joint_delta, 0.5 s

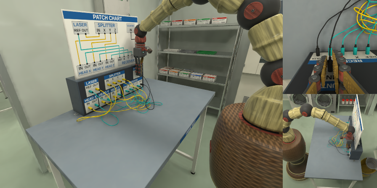R joints 25 33 20 64 0 59 -11, 700 -310 144, 6 -3 -100, 25 97 -1, 11. Torso joints 204. Base. Camera 294 605 418, 36 -84 -40, -92 -39 -2

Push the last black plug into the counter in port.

R501502499498502502498558 B500500500
